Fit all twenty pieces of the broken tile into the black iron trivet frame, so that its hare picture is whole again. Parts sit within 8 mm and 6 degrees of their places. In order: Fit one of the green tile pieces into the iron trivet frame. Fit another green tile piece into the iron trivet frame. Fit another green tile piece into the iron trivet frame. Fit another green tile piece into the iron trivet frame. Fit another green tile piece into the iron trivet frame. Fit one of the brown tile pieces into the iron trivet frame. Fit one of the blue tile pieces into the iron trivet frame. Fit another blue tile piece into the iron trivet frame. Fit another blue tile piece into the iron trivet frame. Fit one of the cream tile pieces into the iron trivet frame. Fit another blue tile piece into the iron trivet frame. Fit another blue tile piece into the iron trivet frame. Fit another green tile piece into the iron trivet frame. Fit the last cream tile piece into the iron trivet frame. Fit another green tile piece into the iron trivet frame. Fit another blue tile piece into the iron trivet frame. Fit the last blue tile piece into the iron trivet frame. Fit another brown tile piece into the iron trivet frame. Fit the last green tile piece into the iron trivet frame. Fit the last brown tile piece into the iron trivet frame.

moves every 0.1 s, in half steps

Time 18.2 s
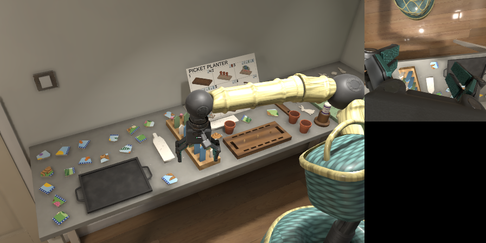C538 R515693445500600500400500498112e633637462

hold
R500494500
R500484500e500484500
R500468500e500468500
R498454499e500458500
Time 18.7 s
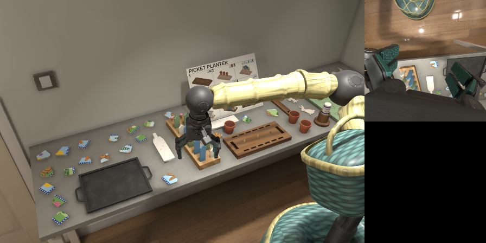C538 R515689445500600500400500498112e633633462

R498450499e499456497
R500454500e501458498
R500460500e500460500
R500460500e500460500
R500462500e500460500
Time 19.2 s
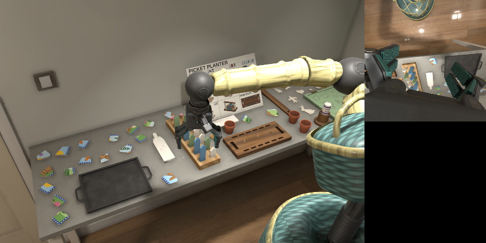C538 R515676445500600500400500498112e633622461

R500462500e500460500
R500460500e500460500
R500462500e500462500
R501472498e501466503
R501486498e500480504
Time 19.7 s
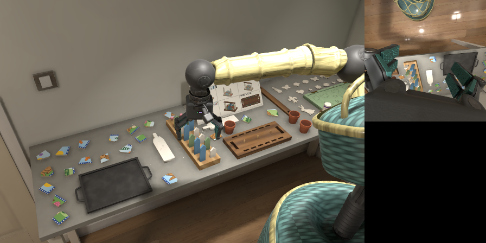C538 R515667445500600500400500498112e634612461

Re499494502
hold
hold
R498498499
hold
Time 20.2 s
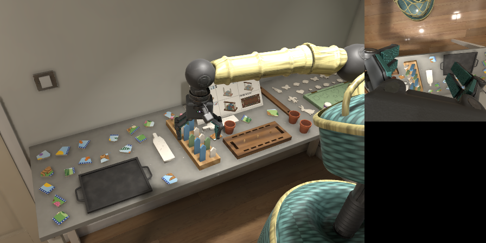C538 R515667445500600500400500498112e633611462

B502500504
B506500512
B510500522
B514500532
B518501541
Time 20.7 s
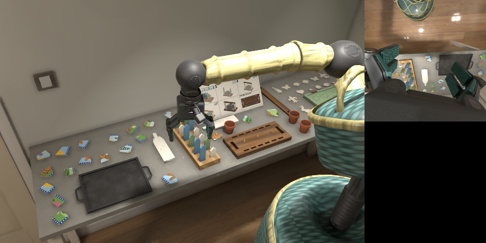C538 R508667444500600500400500492112e625611468

R498500499 B522501549
B526501555
R497500500 B529502561
B531502568
B534502572
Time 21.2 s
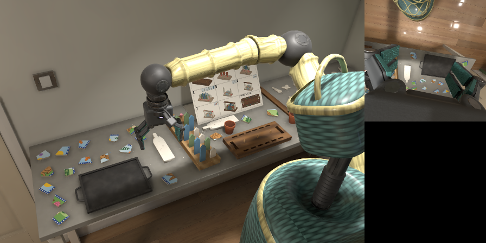C538 R483667438500600500404500470112e593611487

B536503576
B537503580
B537503580
R498500497 B537503580
B537503580
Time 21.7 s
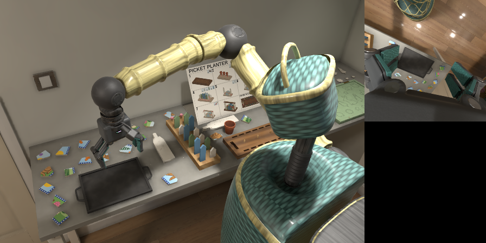C538 R453667421500600500418500443112e543611501

B536503578
B535503575
B533503570
B531502565
R502500500 B528502558
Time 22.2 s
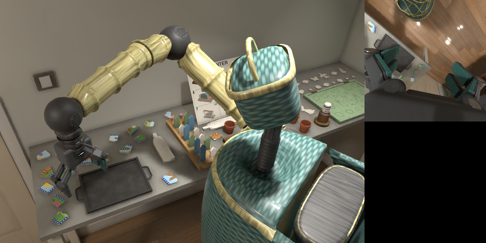C538 R430667399500600500436500423112e495611500

B524502552
B521501545
R502498500 B517501536
B513501529
B508501520
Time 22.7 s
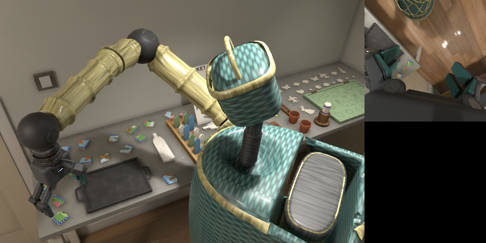C538 R420667383500600500450500413112e469611494

B504501510
R504498502
R502498502
hold
hold
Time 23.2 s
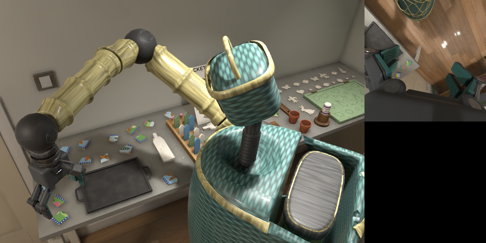C538 R420667383500600500451500413112e466611493

hold
hold
hold
hold
hold
E488508
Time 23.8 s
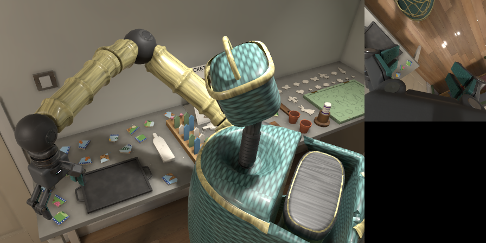C538 R420667382500600500451500413112e466611493

E461525
E429546
E404562
E399565
E415555
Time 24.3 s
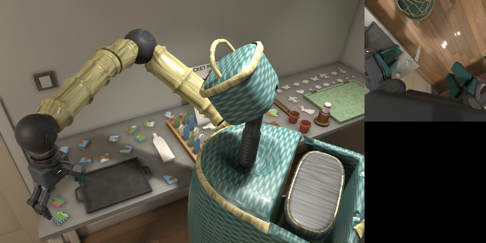C538 R420667382500600500451500413112e466611493

E446535
hold
hold
hold
hold
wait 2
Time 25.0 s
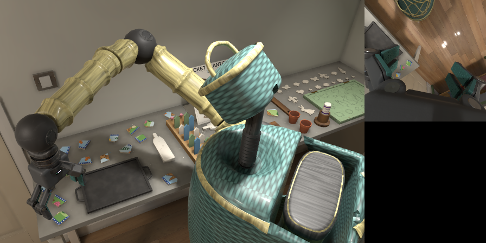C538 R420667382500600500451500413112e466611493

R489522513500514500486
R477546528500532500473
R464570545500548500500
R458586554500560500475
R455594558500564500500
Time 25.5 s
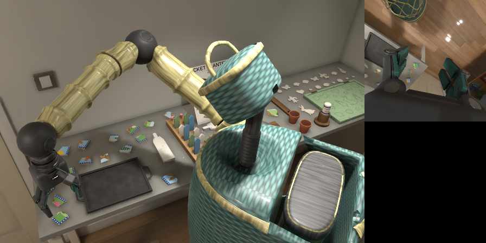C538 R414678389500600500429500430082e466614498

R454592559501564502500
R454592559501566502500
R454592559500566500500
R454592559500564500500
R452592560501564502500
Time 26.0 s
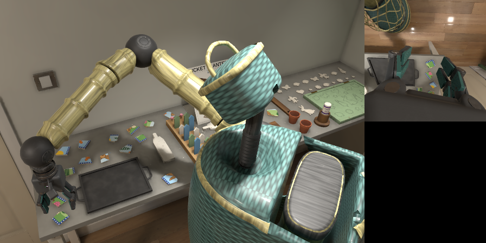C538 R400706407501600500401501490072e466621503

R454592559501564502500
R455592558501564502500
R454592559501566502500
R454590556501562502500
R465576542499548503500
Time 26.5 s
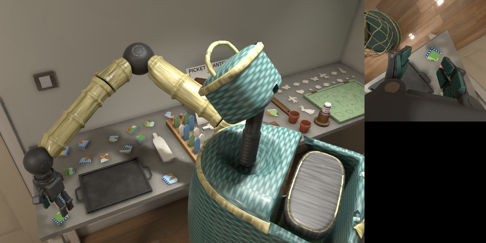C538 R388732423501600500413500549072e462630505

R475558529499534503500
R490530515501518502500
R498508504
hold
hold
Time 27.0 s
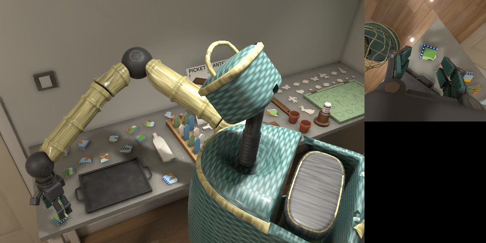C538 R385740427500600500422500562072e461633506

R494516501500500500492
R489536505
R486544504499502498500
R488542503
R494538501
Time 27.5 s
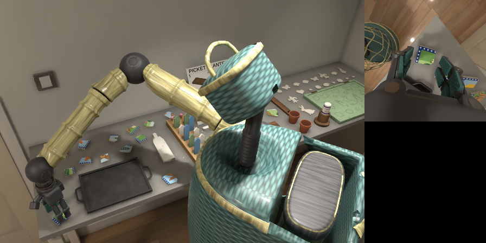C538 R382748428501600500422501563064e458639505

R500536500
R500528500e494508494
R500516500
R500506500
hold
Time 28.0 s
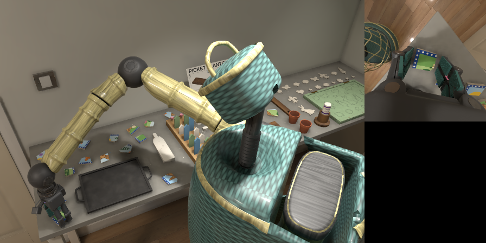C538 R382754428501600500422500563064e456642504

hold
R500500500501500502479
hold
hold
hold
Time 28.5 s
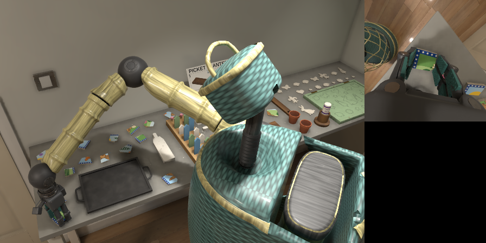C538 R382755428500600500422500563050e456641504

hold
hold
R508474502500498500490
R519452507500494500500
R550444524500480500500
R583456536499466498500
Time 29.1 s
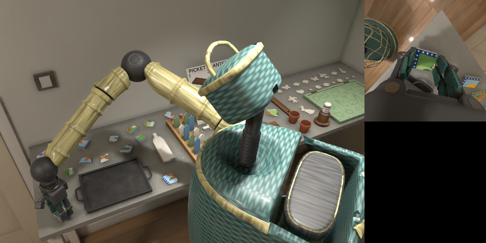C538 R387747430499600501418499557050e461636508

R601472546499460498500
R609490548499456498500
R609498548501454497500
R609500548501456497500
R610500550501456497500
